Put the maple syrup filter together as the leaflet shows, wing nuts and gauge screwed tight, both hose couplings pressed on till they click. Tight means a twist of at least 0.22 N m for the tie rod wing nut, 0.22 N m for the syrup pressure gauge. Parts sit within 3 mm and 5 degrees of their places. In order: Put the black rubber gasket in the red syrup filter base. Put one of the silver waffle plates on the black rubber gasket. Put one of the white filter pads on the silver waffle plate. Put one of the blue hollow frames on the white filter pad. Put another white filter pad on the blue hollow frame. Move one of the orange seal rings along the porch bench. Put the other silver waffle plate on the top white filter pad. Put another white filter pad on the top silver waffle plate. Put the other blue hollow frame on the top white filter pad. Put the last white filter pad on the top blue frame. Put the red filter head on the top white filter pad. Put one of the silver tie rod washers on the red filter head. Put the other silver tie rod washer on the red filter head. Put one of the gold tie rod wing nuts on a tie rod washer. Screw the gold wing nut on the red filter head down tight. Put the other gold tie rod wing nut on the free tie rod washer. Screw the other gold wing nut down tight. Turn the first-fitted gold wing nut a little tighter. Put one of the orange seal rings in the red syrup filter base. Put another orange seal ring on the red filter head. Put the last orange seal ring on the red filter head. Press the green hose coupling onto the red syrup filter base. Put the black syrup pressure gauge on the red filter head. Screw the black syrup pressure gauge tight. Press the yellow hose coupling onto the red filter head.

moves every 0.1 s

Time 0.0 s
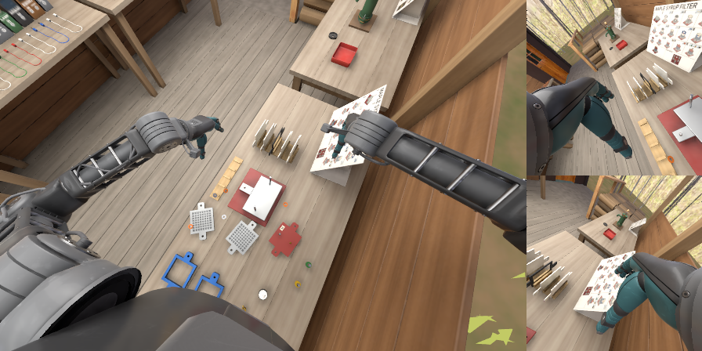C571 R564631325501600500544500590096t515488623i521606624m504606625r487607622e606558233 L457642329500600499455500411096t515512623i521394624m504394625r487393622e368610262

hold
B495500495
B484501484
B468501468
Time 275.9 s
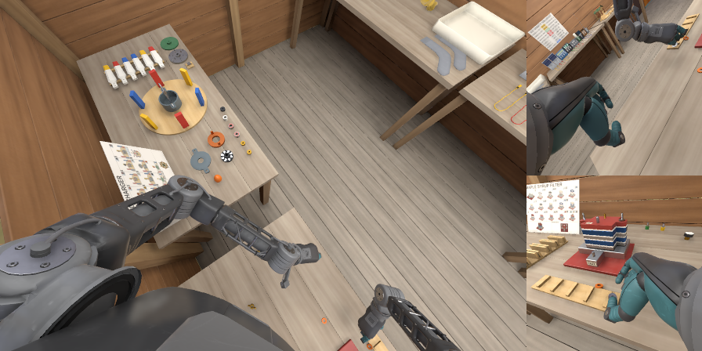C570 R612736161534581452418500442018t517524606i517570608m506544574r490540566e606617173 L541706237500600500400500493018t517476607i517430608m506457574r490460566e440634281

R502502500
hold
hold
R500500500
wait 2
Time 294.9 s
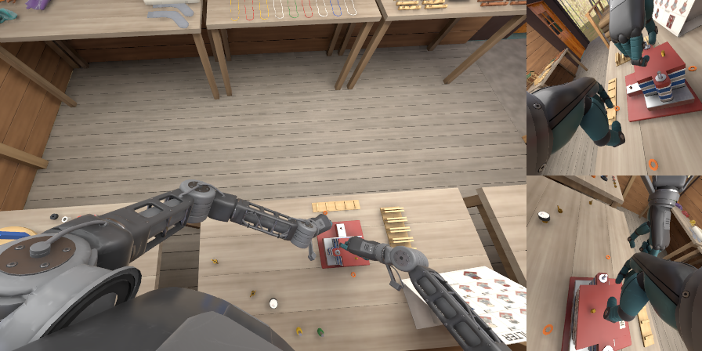C570 R590705241514599491411517543020t517523609i517572611m506543577r490540566e615598170 L556709264500600500408500460018t517476607i517430608m506457574r490460566e450633279

Rt499471516i502530514m499538547
Rt500471508i505526505m501559537
Rt498481500i506513499m502545518
Rt498492498m501526502
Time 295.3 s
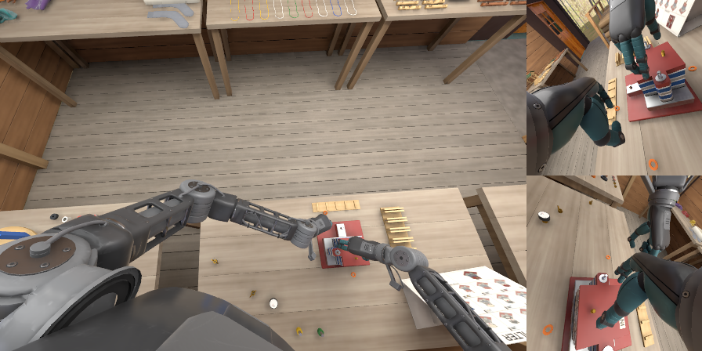C570 R590705241514599491411517543094t517491624i521605625m506595625r490540566e615598170 L556709264500600500408500460018t517476607i517430608m506457574r490460566e450633279

Rt498497499m500511500
Ri501503499
Rm500504500
hold
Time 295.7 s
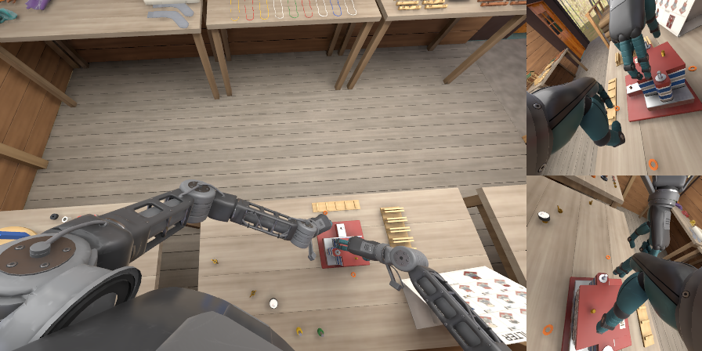C570 R590705241514599491411517543096t515488623i524603625m506606625r490540566e615598170 L556709264500600500408500460018t517476607i517430608m506457574r490460566e450633279

Rt500506501i500498500m500497500
R491502496t500517501i500489500m500488500
R480506490500500501500t500517501m500488500
R465510483501499502500t500514500i500493499m500488500
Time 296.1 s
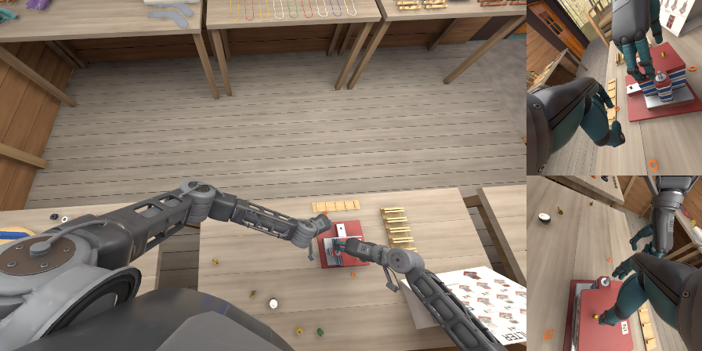C570 R586706239513599491411516543077t515502624i523593626m506596625r490540566e615598169 L556709264500600500408500460018t517476607i517430608m506457574r490460566e450633279

R455513478t500514500i500492499m500488500
R449515475502499502500t500515500i500488500m500488500
R447515474502499503500t500515500i500488500m500488500
R447515474t500509500i500488500m500488500
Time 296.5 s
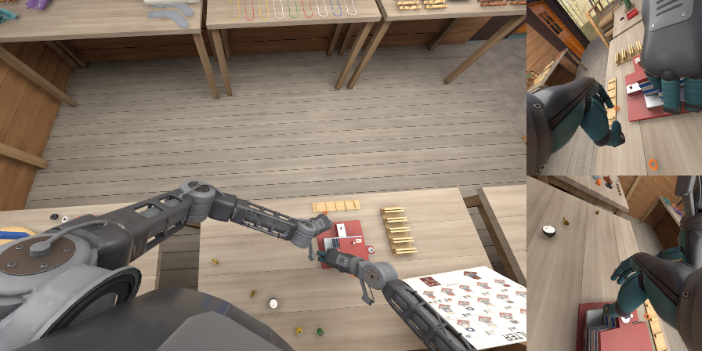C570 R566712230511599493410513542048t515519624i524581625m506582625r490540566e612602166 L556709264500600500408500460018t517476607i517430608m506457574r490460566e450633279

R447515474501499502500t500501500i500489500m500488500
R447515474501499503500t500501500i500495500m500495500
R447515474501499503500t500498500
R447515475502499502500t500504499i500499499m500499499r500500499
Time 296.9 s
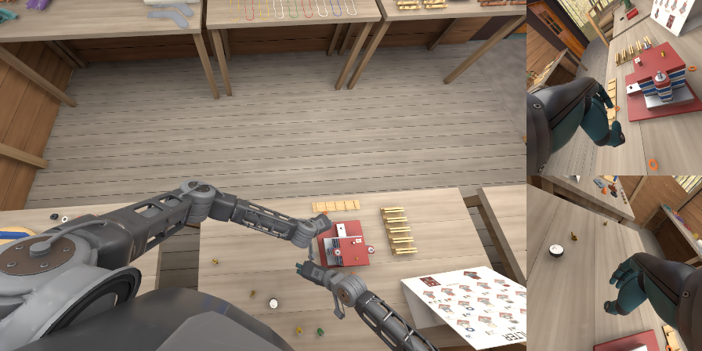C570 R543718219507600495409509541036t515522624i524573625m506573625r490540566e607610163 L557709264500600500408500460018t517476607i517430608m506457574r490460566e450633279

R447515475502499502500t500501500i500497500m500498500r500500501
R447515474501499502500t500502500i500498500r500501500
R447515474501498502500t500505500i500497500m500497500r500501498
R448515475502499502500t500501500i500499500m500499500r499500500
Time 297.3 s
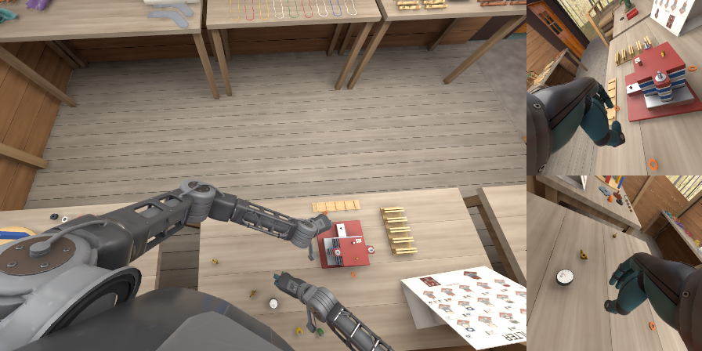C570 R521725208505600497408506539031t515524624i523570625m506570625r490541565e596620158 L556709264500600500408500460018t517476607i517430608m506457574r490460566e450633279

R448515475502499502500t500499500r500499501
R449515475501499502500i500501500
R451514476501499502500
R461511481501499502500
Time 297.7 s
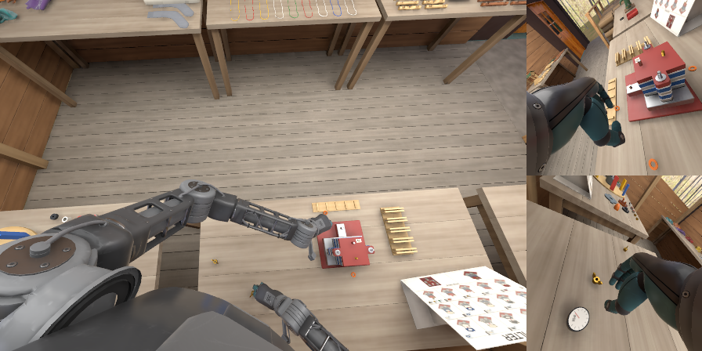C570 R499731198502600499408502538031t515524624i524570625m506570625r490540566e581629151 L556709264500600500408500460018t517476607i517430608m506457574r490460566e450633279

R474507487
R487504494
R493502496
hold
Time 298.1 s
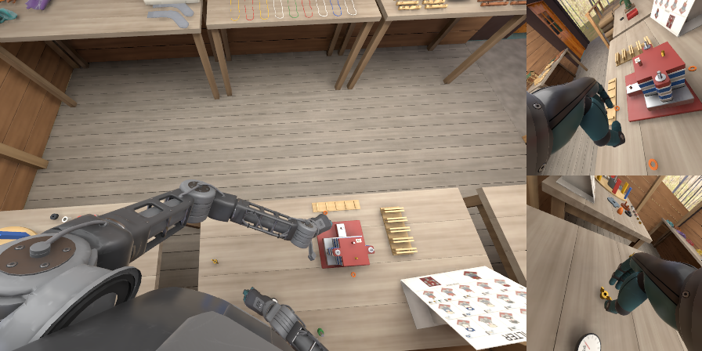C570 R491733194501600500407501537031t515523624i524570625m506570625r490540566e574631149 L556709264500600500408500460018t517476607i517430608m506457574r490460566e450633279

hold
hold
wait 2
R496506501501494500500
R493512502501488500500
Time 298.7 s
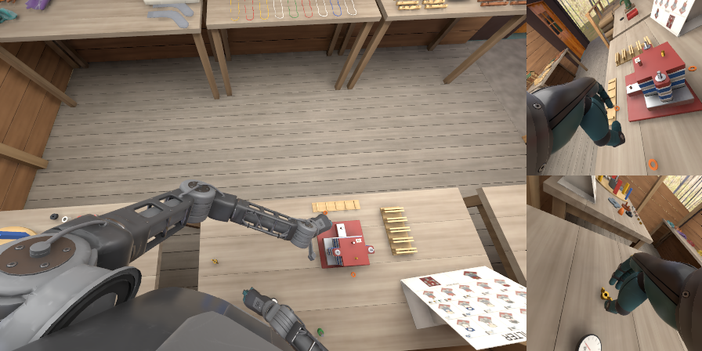C570 R491734193501600500406501534031t515523624i524570625m506570625r490540566e574632150 L557709264500600500408500460018t517476607i517430608m506457574r490460566e450633279

R494517504500489500500
R497519502499494500500
R499518500
R499514500500499501500
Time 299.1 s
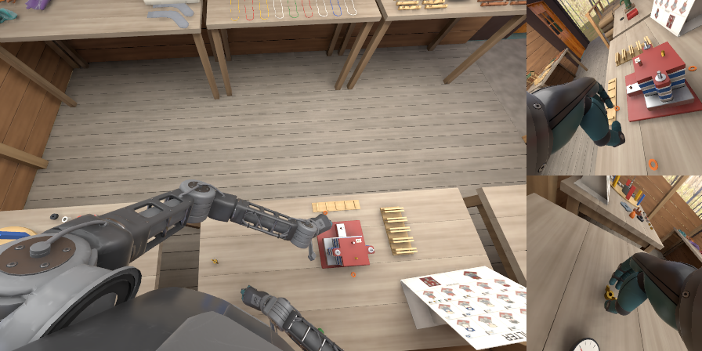C570 R489742194501600500403501524031t515523624i524570625m506570625r490540566e574636160 L556709264500600500408500460018t517476607i517430608m506457574r490460566e450633279

R500507500
R500502500500500500500
hold
hold
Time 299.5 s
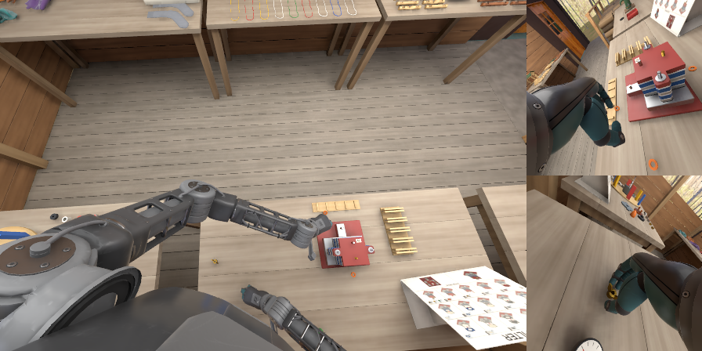C570 R489744195500600500403500524031t515523624i524570625m506570625r490540566e573637161 L556709264500600500408500460018t517476607i517430608m506457574r490460566e450633279

hold
R500502500
R500505500
R500506500
R500500500
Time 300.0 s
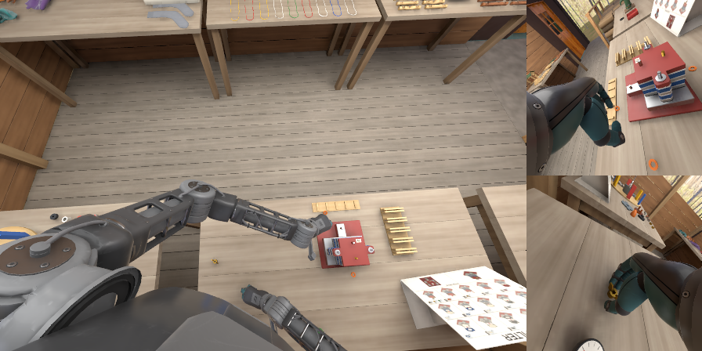C570 R489745195500600500403500524032t515523624i524570625m506570625r490540566e573637162 L557709264500600500408500460018t517476607i517430608m506457574r490460566e450633279

hold
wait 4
Rm500499500
R501499500t500504500i500496500m500495500
hold
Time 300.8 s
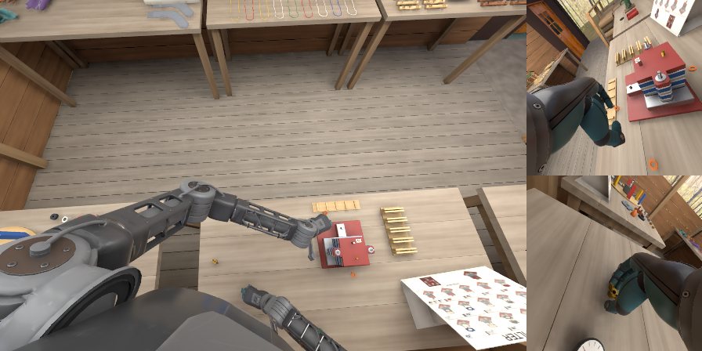C570 R489744194500600500403500524030t515524624i524570625m506568625r490540566e573637162 L556709264500600500408500460018t517476607i517430608m506457574r490460566e450633279

R501499500t500504500i500496500m500495500
Rt500503500i500496500m500495500
Rt500503500i500496500m500495500
Rt500503500i500496500m500495500
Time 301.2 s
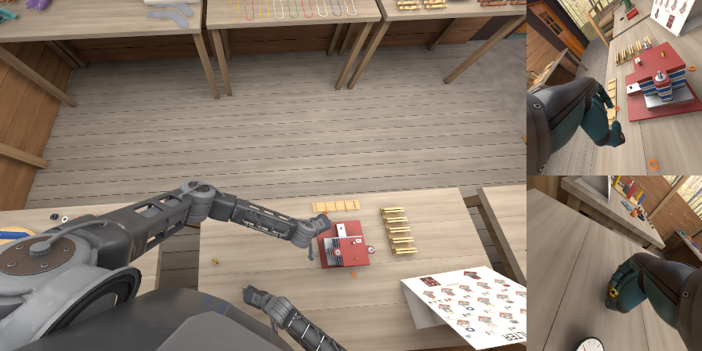C570 R489744194500600500403500524021t515528624i524565625m506563625r490540566e573637161 L556709264500600500408500460018t517476607i517430608m506457574r490460566e450633279

Rt500503500i500496500m500495500
Rt500503500i500496500m500495500
Rt499504500i500496500m500495500
Rt499499500i500495500m500499500
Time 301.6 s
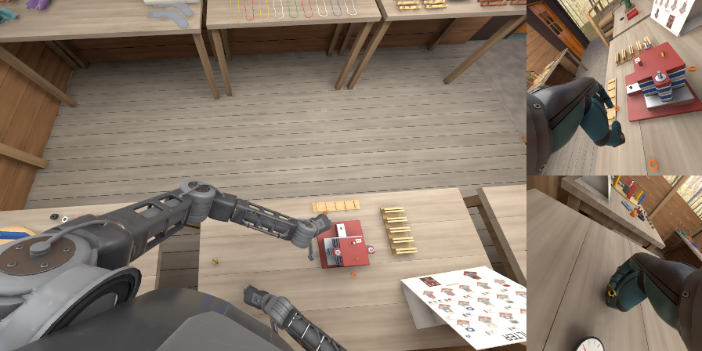C570 R489744194500600500403500524012t515531624i524560625m506557626r490540566e573637161 L556709264500600500408500460018t517476607i517430608m506457574r490460566e450633279

Ri500495500
Rt500505498i500499499m500497498r500500499
Rt501512497i499498499m500494498r500500497
Rt502510498i499500499m500496498
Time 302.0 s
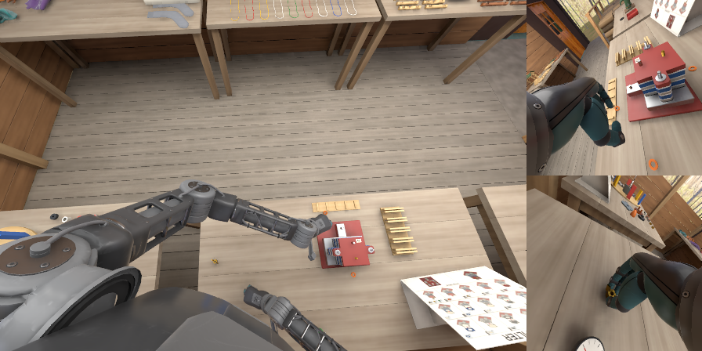C570 R489744194500600500403500524010t515532624i524558625m506556625r490540565e573637161 L556709264500600500408500460018t517476607i517430608m506457574r490460566e450633279

Rt501509498i499497499m500496498r500500497
Rt501509498m500495498r500500497
R500499500i499495498r500500497 L500500501500501500500
R500495500r500500497 L500500505500506500500
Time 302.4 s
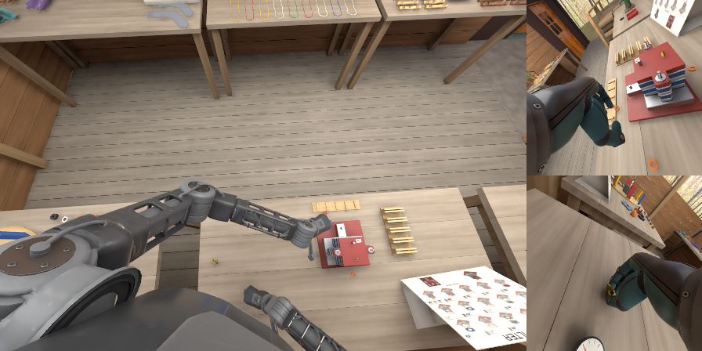C570 R489744194500600500403500524010t516533624i524559625m506556625r490540562e573637161 L556709264500600500408500460018t517476607i517430608m506457574r490460566e450632279

R500490500r500501497 L499500511500512500500
R500483500 L498500516500517500500
R502476501500498501500 L498500518500520500500
R514470507500491500500i500496499r500501498 L499499515500517500500
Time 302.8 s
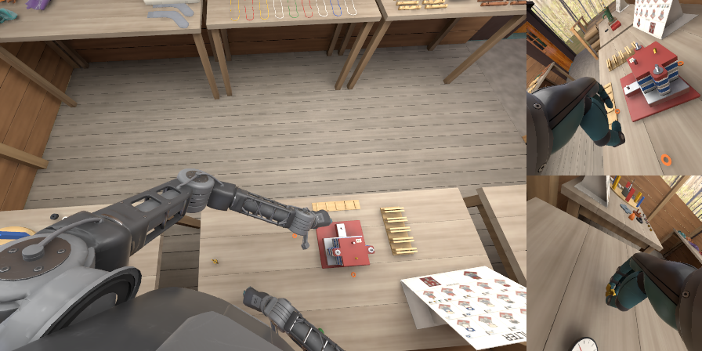C570 R489737194500600500403500523009t516532624i523558625m506555625r490541558e577635159 L556709269500600500402500482018t517476607i517430608m506457574r490460566e450627287

R529468515500483500500 L500499511500512500500
R541470521500476500500e544480536 L500500506499506500500
R548473523500471500500t501511497i499495498m499494497r500501499e541477539 L500500503499503500500
R550474524500469500500t501513496e537475540
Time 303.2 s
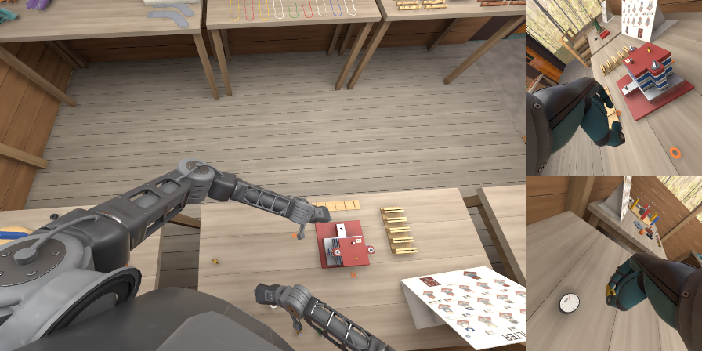C570 R505725202500600500400500492009t516533624i524558625m506555625r490542556e594627172 L556709273500600500400500494018t517476607i517430608m506457574r490460566e450623291

R553476527500468500500i498494498m499493496r500501499e531474538
R553477527499468500500t501514496i498493498m500493497
R552479527499468500500t501513496
R553481528499467500500
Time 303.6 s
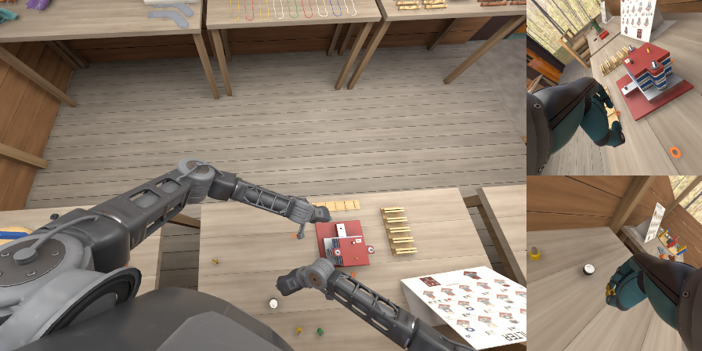C570 R527715213500600501414500449008t516533624i523559625m506555625r490543556e605616186 L556709273500600500400500494018t517476607i517430608m506457574r490460566e451623291

R554482528500467500500
R555484528500467499500
R555487528500467499500
R554489529500467499500
